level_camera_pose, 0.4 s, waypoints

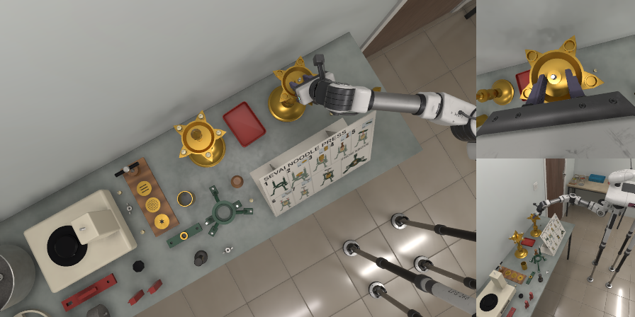R 188 1012 344, -29 84 47, 88 3 48, 38. Base. Camera 2056, 0 99 10, 100 0 0
R547753336471584547588503548038 B500500500

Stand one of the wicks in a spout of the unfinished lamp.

R550735328470581550589504546026
